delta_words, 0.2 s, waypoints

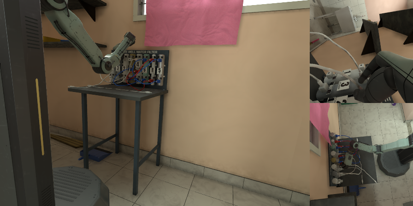R -306 -84 1479, 3 72 69, -86 -34 39, 7, tips 20 37 148, 21 75 150, 8 53 87, -14 48 79. Base. Camera 887, 1 20 98, 100 -5 0

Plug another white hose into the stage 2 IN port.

R down 1 close 6t500504500i501495500m500500502r500500501 B500500500
